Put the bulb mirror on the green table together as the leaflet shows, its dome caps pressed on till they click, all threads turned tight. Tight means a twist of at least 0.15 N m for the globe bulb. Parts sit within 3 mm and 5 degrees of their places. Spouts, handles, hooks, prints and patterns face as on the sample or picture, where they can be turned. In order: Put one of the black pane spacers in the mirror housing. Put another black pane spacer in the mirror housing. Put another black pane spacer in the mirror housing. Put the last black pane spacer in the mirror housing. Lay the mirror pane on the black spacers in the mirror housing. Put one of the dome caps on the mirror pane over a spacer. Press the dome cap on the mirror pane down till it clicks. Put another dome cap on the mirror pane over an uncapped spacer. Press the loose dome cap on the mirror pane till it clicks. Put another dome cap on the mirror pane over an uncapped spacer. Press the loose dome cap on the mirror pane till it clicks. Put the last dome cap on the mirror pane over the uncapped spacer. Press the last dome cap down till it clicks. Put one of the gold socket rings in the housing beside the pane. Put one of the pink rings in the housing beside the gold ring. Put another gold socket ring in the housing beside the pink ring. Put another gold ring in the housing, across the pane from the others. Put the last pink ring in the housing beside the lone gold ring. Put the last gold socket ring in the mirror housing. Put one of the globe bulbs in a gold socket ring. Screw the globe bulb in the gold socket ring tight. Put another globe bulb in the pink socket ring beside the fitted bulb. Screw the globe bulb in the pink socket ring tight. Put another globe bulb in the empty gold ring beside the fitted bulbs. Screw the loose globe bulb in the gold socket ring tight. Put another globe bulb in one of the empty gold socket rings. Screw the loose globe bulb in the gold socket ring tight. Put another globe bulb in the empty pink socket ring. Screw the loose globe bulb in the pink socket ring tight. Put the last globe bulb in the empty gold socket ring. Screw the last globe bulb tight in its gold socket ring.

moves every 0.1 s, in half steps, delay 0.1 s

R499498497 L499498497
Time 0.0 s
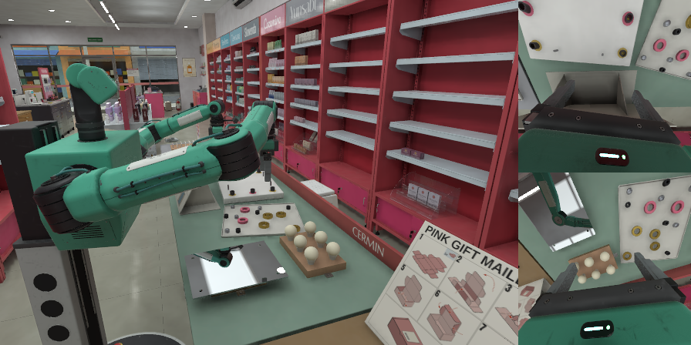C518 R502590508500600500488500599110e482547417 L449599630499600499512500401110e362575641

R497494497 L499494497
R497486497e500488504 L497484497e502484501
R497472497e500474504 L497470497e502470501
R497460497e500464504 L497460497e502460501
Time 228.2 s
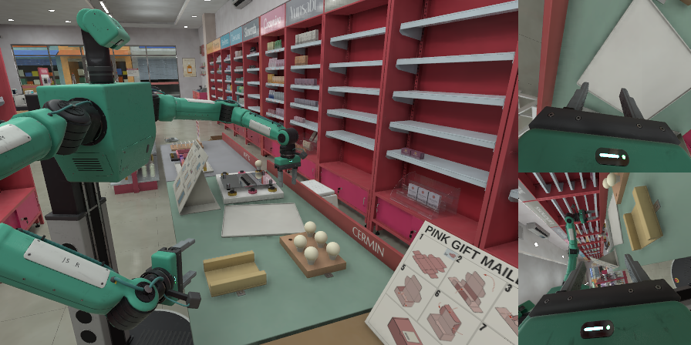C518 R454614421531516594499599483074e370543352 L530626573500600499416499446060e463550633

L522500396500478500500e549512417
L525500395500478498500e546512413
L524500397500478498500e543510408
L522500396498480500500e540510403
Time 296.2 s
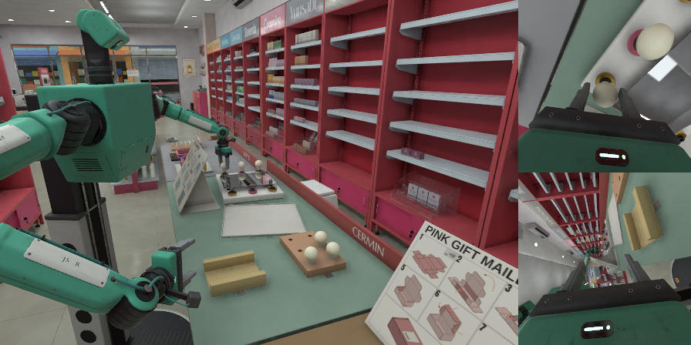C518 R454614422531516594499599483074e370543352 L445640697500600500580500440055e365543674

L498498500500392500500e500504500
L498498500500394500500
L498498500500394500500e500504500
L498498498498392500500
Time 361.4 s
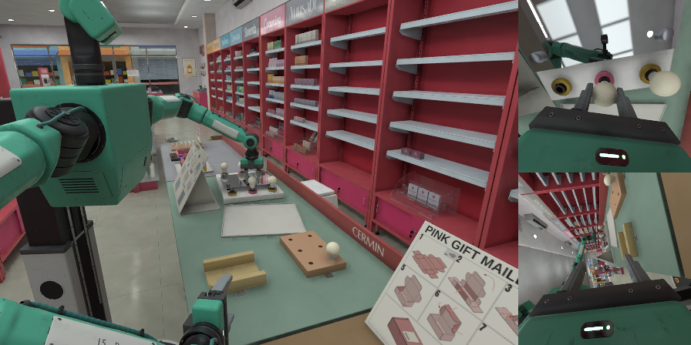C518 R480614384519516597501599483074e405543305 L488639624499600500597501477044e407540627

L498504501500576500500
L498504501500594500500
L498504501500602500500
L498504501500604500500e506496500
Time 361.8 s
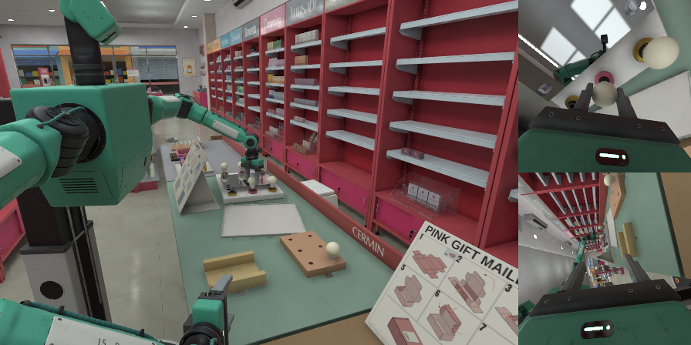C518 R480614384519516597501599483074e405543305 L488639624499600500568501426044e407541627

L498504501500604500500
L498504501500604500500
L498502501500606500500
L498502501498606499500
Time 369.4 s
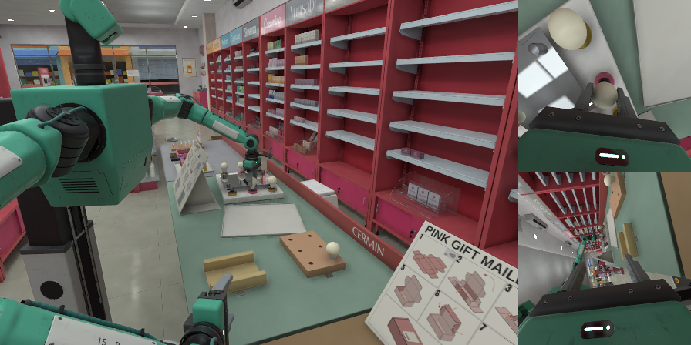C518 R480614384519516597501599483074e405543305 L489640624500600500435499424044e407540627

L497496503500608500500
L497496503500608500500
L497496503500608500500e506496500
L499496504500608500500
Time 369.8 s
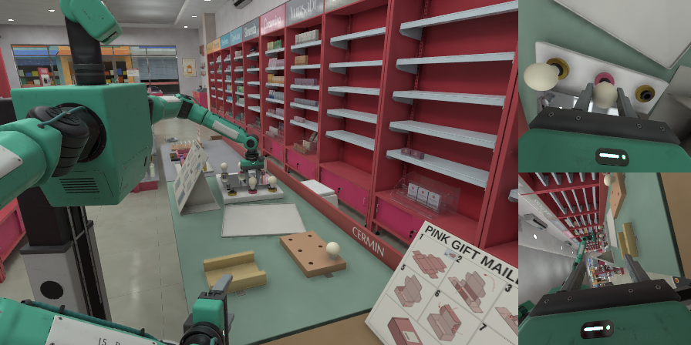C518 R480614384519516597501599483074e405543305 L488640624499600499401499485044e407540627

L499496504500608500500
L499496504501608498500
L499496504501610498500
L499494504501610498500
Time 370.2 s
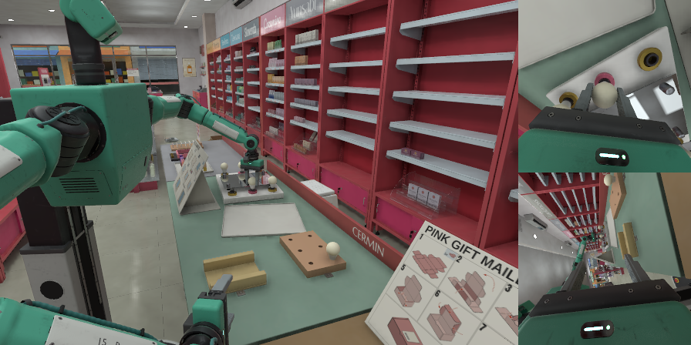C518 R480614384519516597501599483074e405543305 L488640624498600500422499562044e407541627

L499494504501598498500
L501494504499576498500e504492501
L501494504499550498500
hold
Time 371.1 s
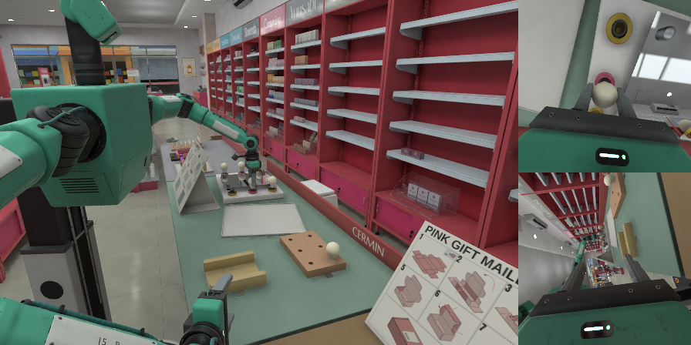C518 R480614384519516597501599483074e405543305 L488640624498600500472500596044e408540627

hold
hold
hold
L498498499501484498500
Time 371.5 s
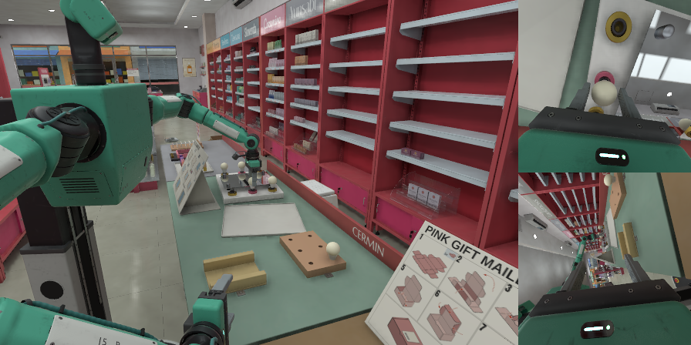C518 R480614384519516597501599483074e405543305 L488640624498600500472500596055e408540627

L496498499501462498500
L496498499500436500500
L498500499500410500500
L498500499500396500500
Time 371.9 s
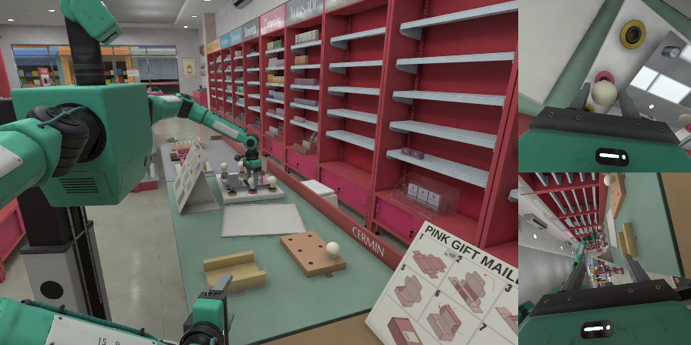C518 R480614384519516597501599483074e405543305 L488640624499600500432499573055e407540627

L498498499500392500500
L498498499500392500500
L498498499500392500500
L498498499500392500500e508494500
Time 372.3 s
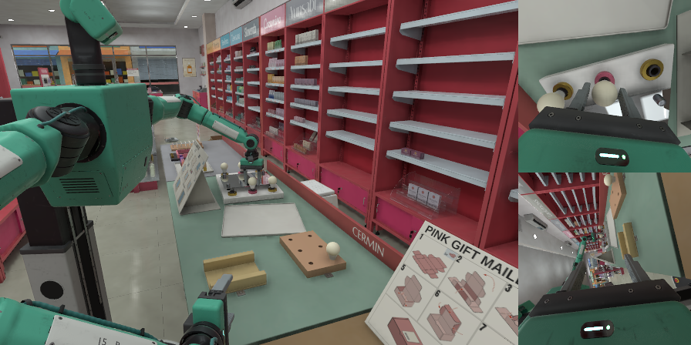C518 R480614384519516597501599483074e405543305 L488640624499600500400499501055e407541627

L498498499499392502500
L500496500500392500500
L498498499500392500500
L498498499500392500500
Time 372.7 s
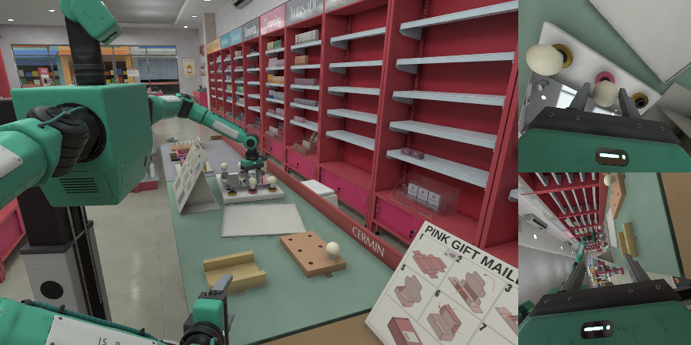C518 R480614384519516597501599483074e405543305 L488640624499600500431499428055e407540627

L498498499500392500500
L498498499500392500500
L498498499499392502500
L498498499499392502500e506496500
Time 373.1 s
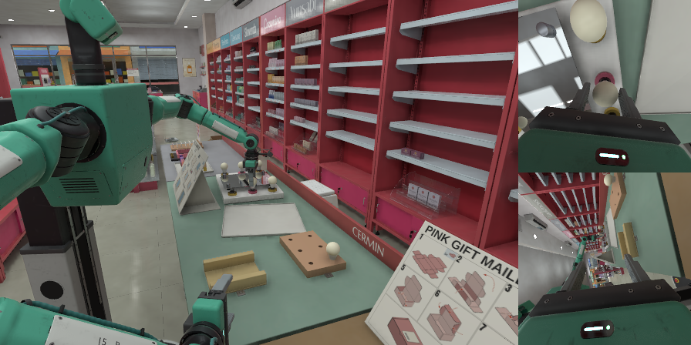C518 R480614384519516597501599483074e405543305 L488640624499600500505500400055e407541627

L498498499500392500500
L500498500500392500500
L498500501500392500500
L498498499500392500500
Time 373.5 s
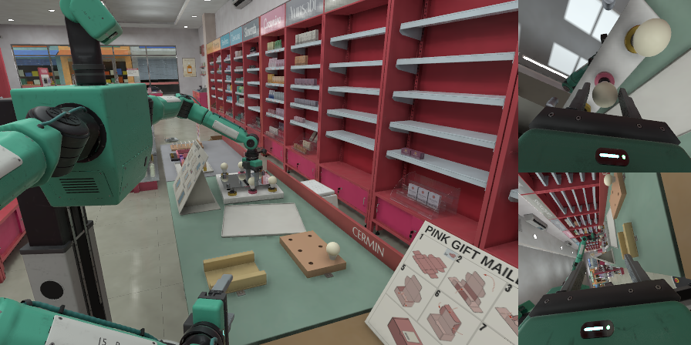C518 R480614384519516597501599483074e405543305 L489640624499600500576500435055e407541627

L496498499500392500500
L498498499500390500500e506496500
L498498499500392500500
L500498500500402500500
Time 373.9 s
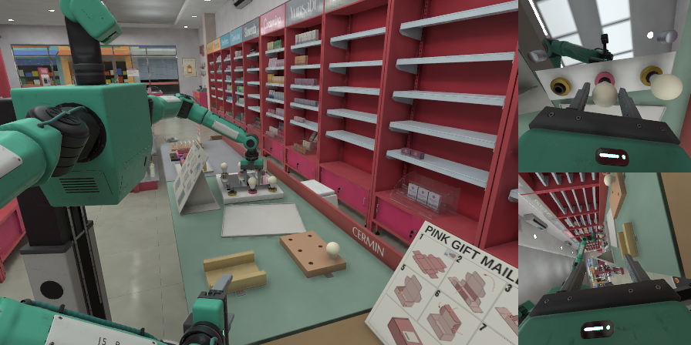C518 R480614384519516597501599483074e405543305 L488640624499600500599501511055e407540627

L498498499500422500500
L498498499500450500495
L496502499500478500500
L498502499
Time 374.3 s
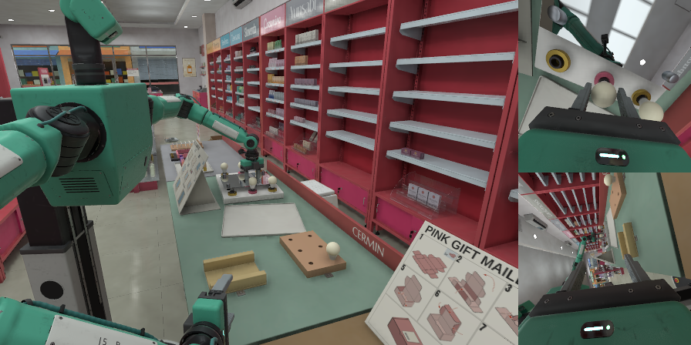C518 R480614384519516597501599483074e405543305 L488640624499600500587501550050e407541627

hold
L498498499500500500500
L498498499500500500495
hold
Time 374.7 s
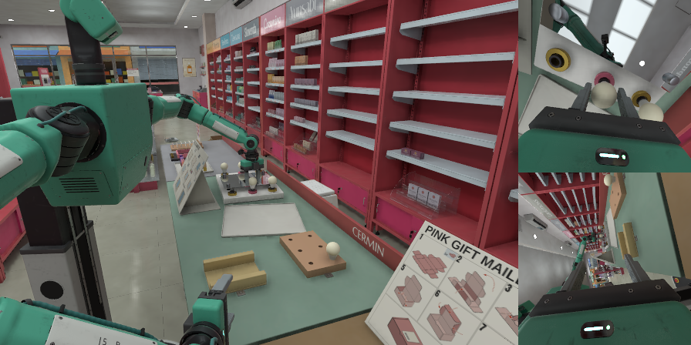C518 R480614384519516597501599483074e405543305 L488640624499600500587501550045e407541627

L500498500500500500495
hold
L500498500500504500500
L500498500500526500500
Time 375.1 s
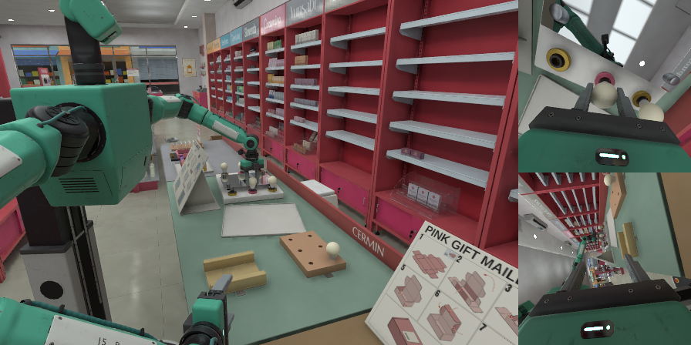C518 R480614384519516597501599483074e405543305 L488640624499600500587501549044e407541627

L500498500500552500495
L500498500500578500500
L500498500501598498500
L498498499501608498500e504494501
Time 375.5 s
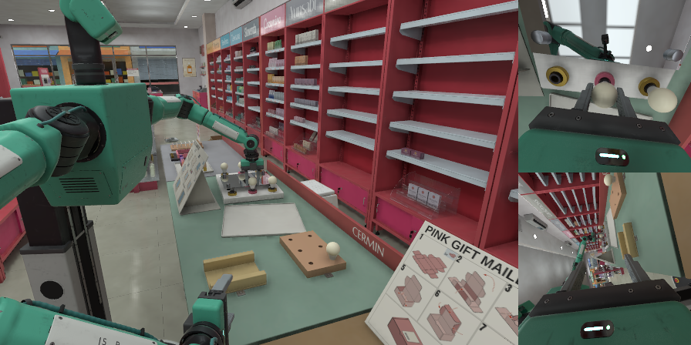C518 R480614384519516597501599483074e405543305 L488640624499600500599501487044e407541627

L498498499500610500500
L498498499498608499500
L498498499499608498500
L498496501501610498500
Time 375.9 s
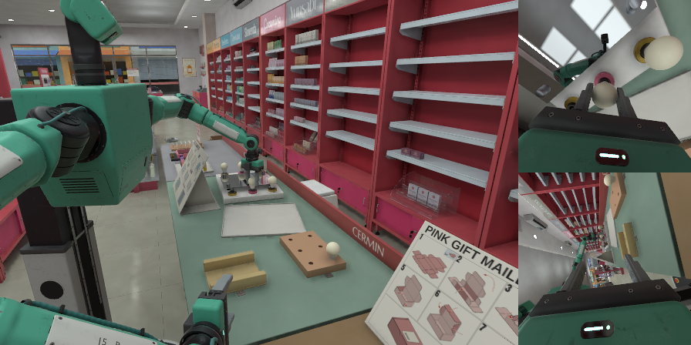C518 R480614384519516597501599483074e405543305 L488641624499600500566501425044e408541627

L498496501499608498500
L498496501499608498500
L498496501498608499500e506498500
L498496501498608499500
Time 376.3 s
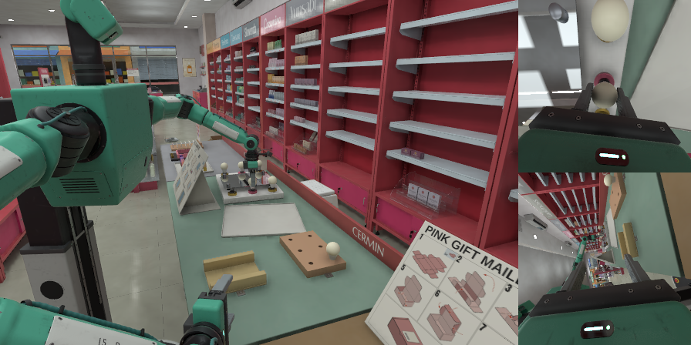C518 R480614384519516597501599483074e405543305 L489641624499600500490500400044e408541627

L498496501498608499500
L497496503498608499500
L497496503498608499500
L497496503498610499500e506498500
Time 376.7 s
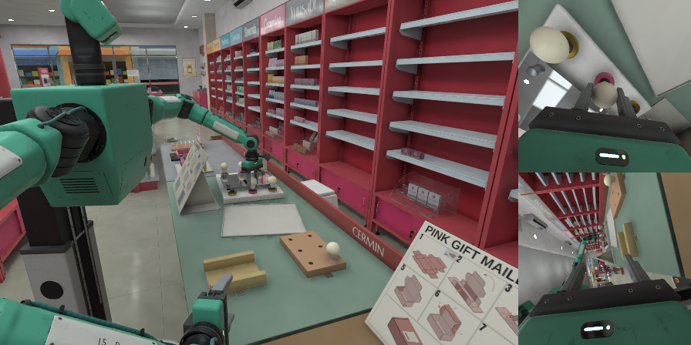C518 R480614384519516597501599483074e405543305 L488641624499600500421499439044e407541627

L497496503498608499500
L497496503500608500500
L499496504501608498500
L499496504501608498500
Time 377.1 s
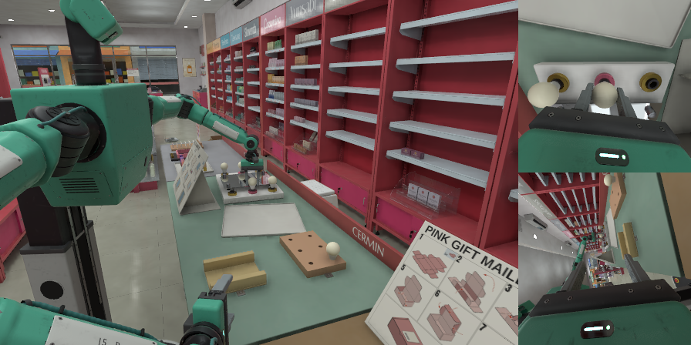C518 R480614384519516597501599483074e405543305 L488641624499600499403499526043e407541627

L499494504501608498500e502496501
L499494504501608498500
L499494504501606498500
L499494504499588498500
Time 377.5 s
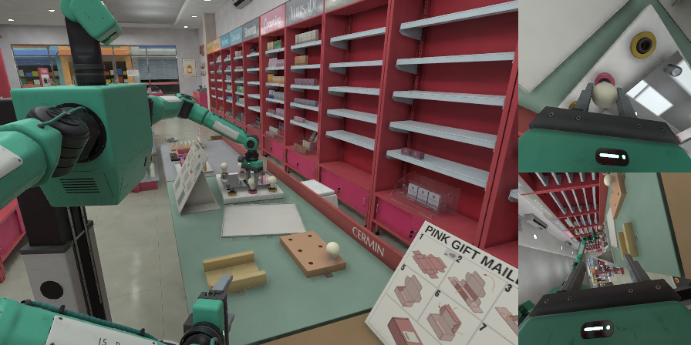C518 R480614384519516597501599483074e405543305 L488641624498600500444499583043e408541627

L501494504499566498500
L501494502499536498500
hold
hold
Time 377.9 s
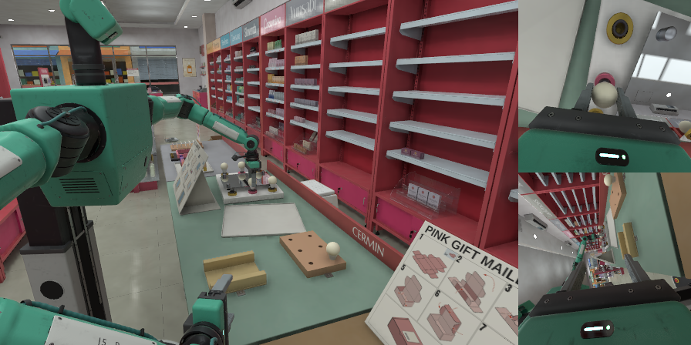C518 R480614384519516597501599483074e405543305 L488641624498600500472500596043e408541627

L501494502501500498511
hold
L499494502
L498498499498498499500
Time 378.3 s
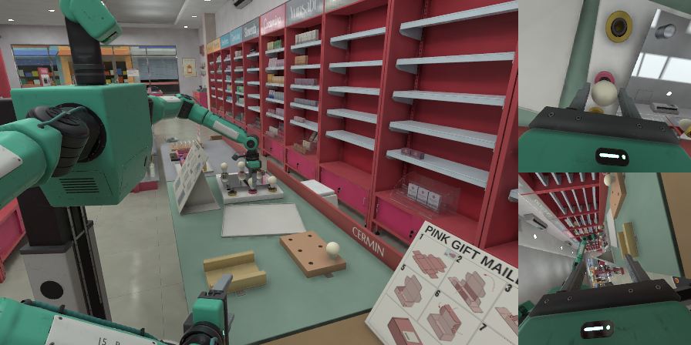C518 R480614384519516597501599483074e405543305 L488640624499600500472499596054e407541627

L498498499498494499500
L498498499500474500500
L498498499500450500500
L498498499500422500500e506496500
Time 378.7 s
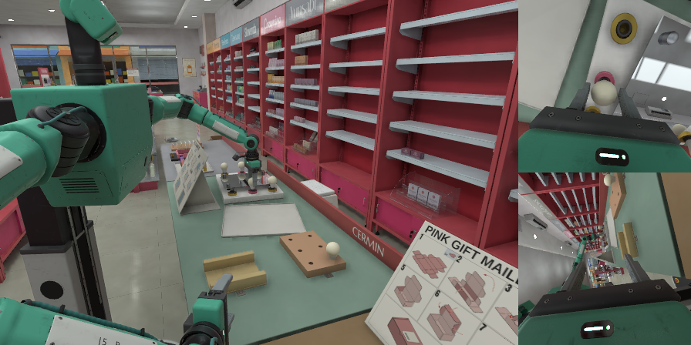C518 R480614384519516597501599483074e405543305 L488640624499600500454500589054e407541627

L498498499500402500500
L498498499500394500500
L498500499500392500500
L498498499499392502500
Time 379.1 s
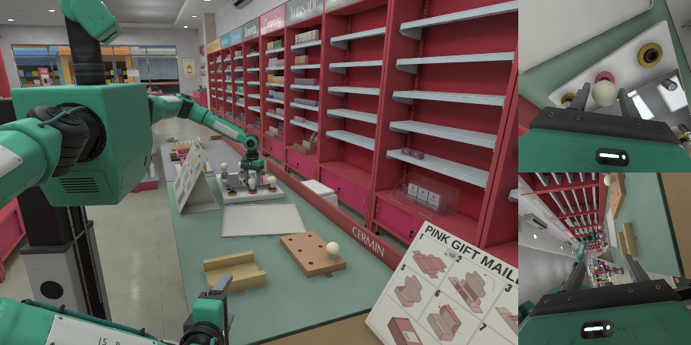C518 R480614384519516597501599483074e405543305 L488641624499600499402499522054e407541627

L498498499499392502500
L498498499502392501500e502496501
L498498499502392501500
L498496499500390500500
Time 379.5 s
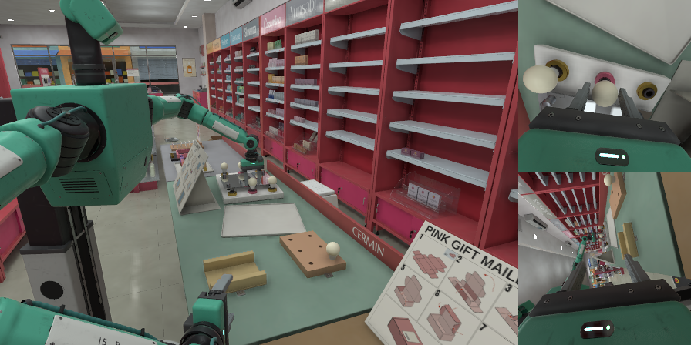C518 R480614384519516597501599483074e405543305 L488640624499600500418499443054e407541627

L498498499500390500500
L498500499500392500500
L498500499500392500500e506496500
L498498499500392500500
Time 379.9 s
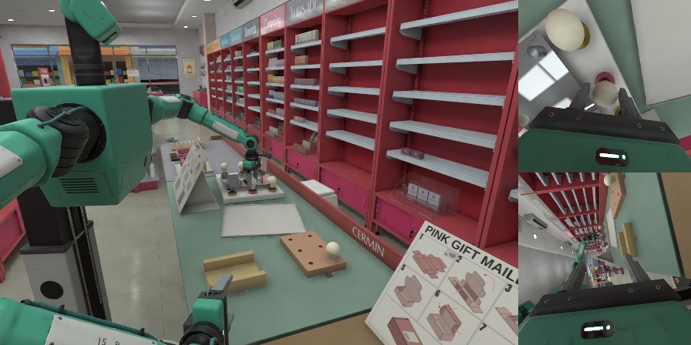C518 R480614384519516597501599483074e405543305 L488641624499600500475500403054e407541627

L500496500500392500500
L498498499499392502500
L498498499500392500500
L496500499500392500500
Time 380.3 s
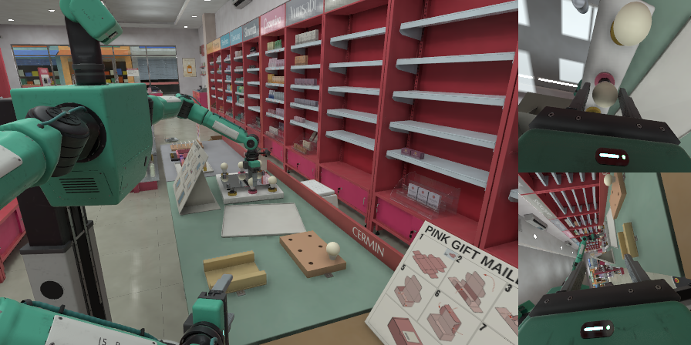C518 R480614384519516597501599483074e405543305 L488640624499600500554501416054e407541627

L498498499500392500500
L498498499500392500500e506496500
L498498499500392500500
L498496499500392500500
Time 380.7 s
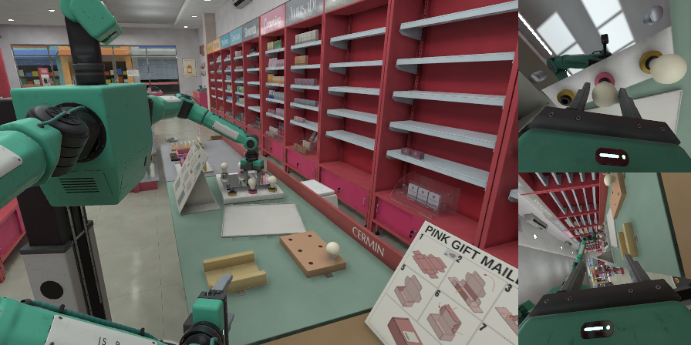C518 R480614384519516597501599483074e405543305 L488640624499600500598501481054e408540627

L498498501500394500500
L498498501500412500500
L498498499500434500495
L498500499500464500500
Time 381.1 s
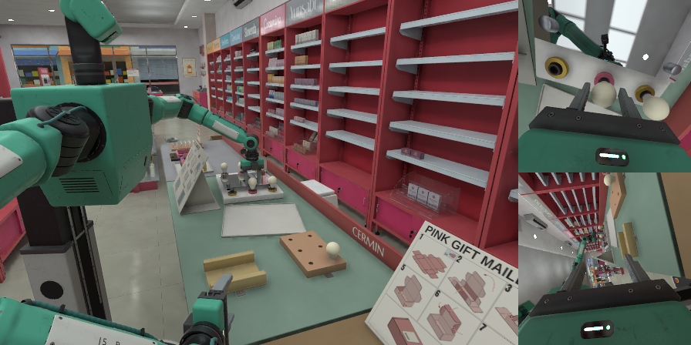C518 R480614384519516597501599483074e405543305 L488640624499600500589501545053e407541627

L498502499
L498502499
L498500499500500500500
hold
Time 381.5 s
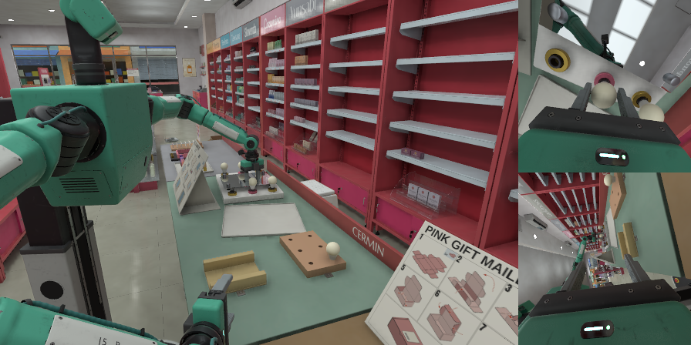C518 R480614384519516597501599483074e405543305 L488641624499600500587501550049e408541627

L498498499500500500495
hold
L500498500501500498495
hold
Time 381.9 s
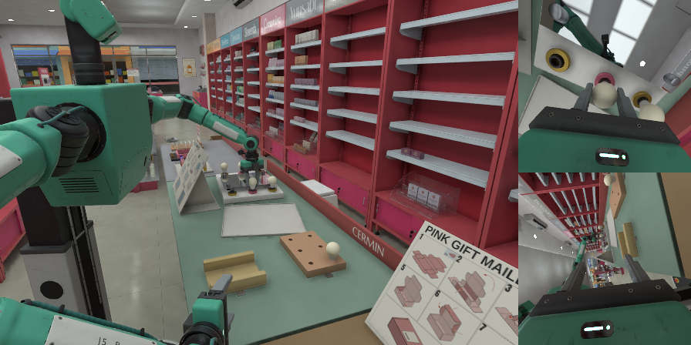C518 R480614384519516597501599483074e405543305 L488641624499600500587501550044e407541627

L500498500500514500495
L500498500500538500500
L500498500501564498500e502494501
L500498500501590498500
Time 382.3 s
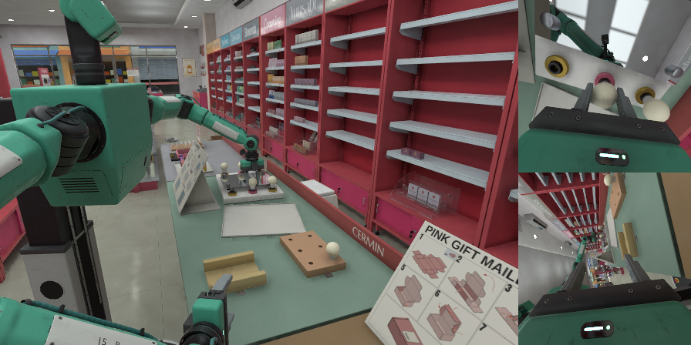C518 R480614384519516597501599483074e405543305 L488641624499600500597501525044e408541627

L500498500500604500500
L498498499499608498500
L498498499499608498500
L498498499500608500500
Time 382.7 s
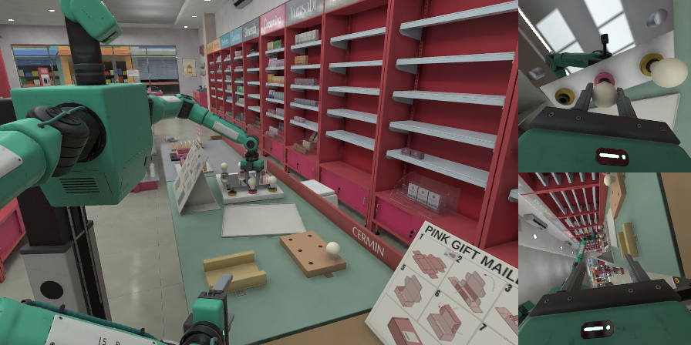C518 R480614384519516597501599483074e405543305 L488641624499600500580501440044e408541627

L498496499501608498500e502496501
L498496499499608498500
L498496501498608499500
L498496501498608499500
